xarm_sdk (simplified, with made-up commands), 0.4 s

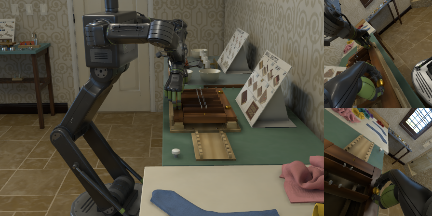R 376 -156 68, 1 -2 -100, 7 -100 2, 18, tips 15 30 124, 24 63 125, 6 63 125, -10 40 63, -21 39 57. L 311 90 69, 1 -2 -100, -27 96 -2, 17, tips 15 -30 124, 24 -63 125, 7 -62 125, -10 -40 63, -21 -40 57. Base. Camera 766 -1799 588, -26 92 -30, 96 27 -2
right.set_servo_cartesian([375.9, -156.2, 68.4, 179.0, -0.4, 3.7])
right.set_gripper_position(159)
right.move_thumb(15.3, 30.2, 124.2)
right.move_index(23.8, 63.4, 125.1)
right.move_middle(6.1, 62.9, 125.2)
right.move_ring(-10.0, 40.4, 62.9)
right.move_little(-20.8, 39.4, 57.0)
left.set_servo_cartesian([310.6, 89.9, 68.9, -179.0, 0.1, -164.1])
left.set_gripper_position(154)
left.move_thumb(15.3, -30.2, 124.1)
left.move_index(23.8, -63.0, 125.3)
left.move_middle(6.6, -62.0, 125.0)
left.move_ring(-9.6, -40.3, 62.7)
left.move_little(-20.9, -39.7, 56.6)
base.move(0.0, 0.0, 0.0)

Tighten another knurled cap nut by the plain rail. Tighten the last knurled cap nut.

right.set_servo_cartesian([376.8, -156.5, 67.4, 179.3, 0.0, -25.9])
right.set_gripper_position(26)
right.move_thumb(16.3, 42.6, 120.7)
right.move_index(22.9, 57.6, 123.5)
right.move_middle(5.6, 57.2, 123.0)
right.move_ring(-9.9, 40.4, 58.9)
right.move_little(-20.7, 39.6, 53.3)
left.set_servo_cartesian([311.8, 90.1, 67.8, -179.5, -0.1, -193.6])
left.set_gripper_position(21)
left.move_thumb(15.7, -45.2, 119.6)
left.move_index(22.7, -54.6, 123.1)
left.move_middle(5.7, -55.1, 122.4)
left.move_ring(-9.5, -40.4, 58.1)
left.move_little(-20.9, -40.3, 53.1)
base.move(0.0, -0.2, 0.0)
